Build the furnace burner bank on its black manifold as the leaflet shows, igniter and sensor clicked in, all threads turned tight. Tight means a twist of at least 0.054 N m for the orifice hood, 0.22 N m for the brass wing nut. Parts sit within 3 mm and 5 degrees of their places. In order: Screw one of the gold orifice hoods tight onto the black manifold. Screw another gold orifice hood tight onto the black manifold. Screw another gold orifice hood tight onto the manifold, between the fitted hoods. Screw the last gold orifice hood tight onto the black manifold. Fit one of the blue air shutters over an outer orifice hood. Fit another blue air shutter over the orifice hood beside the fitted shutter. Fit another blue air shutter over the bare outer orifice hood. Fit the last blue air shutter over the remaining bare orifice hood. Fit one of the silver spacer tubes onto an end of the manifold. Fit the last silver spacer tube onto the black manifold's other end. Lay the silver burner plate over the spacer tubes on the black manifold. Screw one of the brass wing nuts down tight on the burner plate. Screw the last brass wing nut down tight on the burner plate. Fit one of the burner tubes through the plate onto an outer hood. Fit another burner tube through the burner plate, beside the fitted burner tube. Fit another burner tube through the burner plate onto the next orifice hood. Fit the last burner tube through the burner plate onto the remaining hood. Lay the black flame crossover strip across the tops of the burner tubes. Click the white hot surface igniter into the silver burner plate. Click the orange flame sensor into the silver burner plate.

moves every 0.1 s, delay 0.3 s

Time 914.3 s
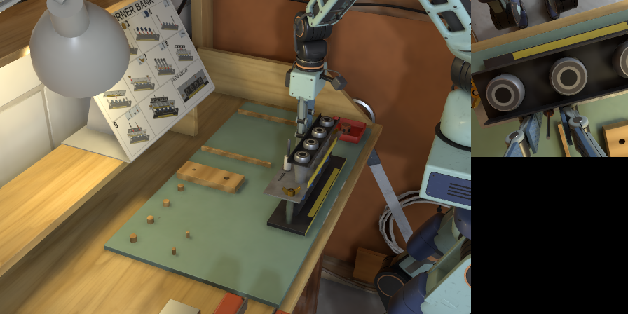C531 R549674562500600500460500408025e577545503

R483451508500500500540
R478457511500500500540e502499498
R478469511500500499540e494503500
R483481508500500499540e493504503
R491491505500500500529e496503503
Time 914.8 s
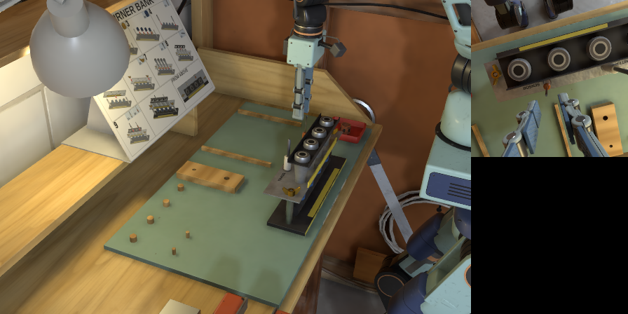C531 R545653564499600500460500409035e588538501

hold
R499500500
hold
hold
hold
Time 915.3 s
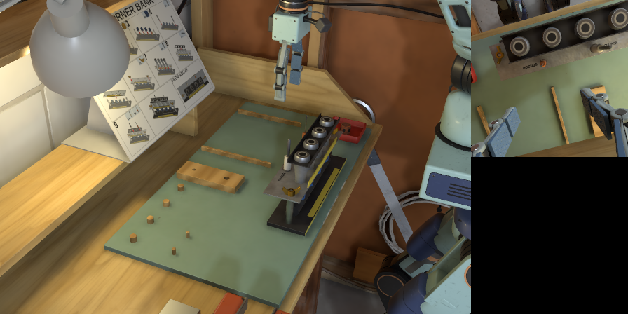C531 R537643567500600500460500409090e586540501

hold
hold
hold
hold
hold
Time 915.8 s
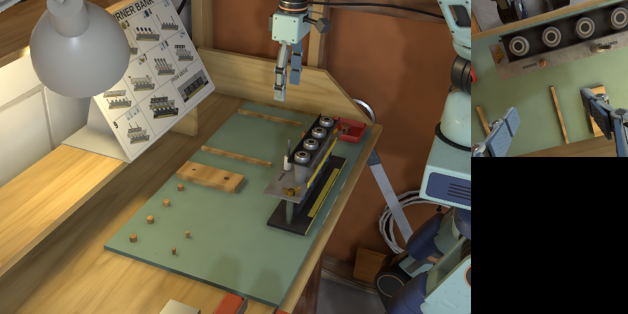C531 R537643567500600500460500409090e586540501

hold
hold
hold
hold
hold
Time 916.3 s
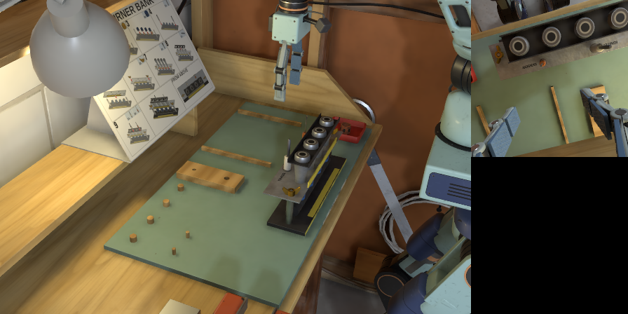C531 R537643567500600500460500409090e586540501

done
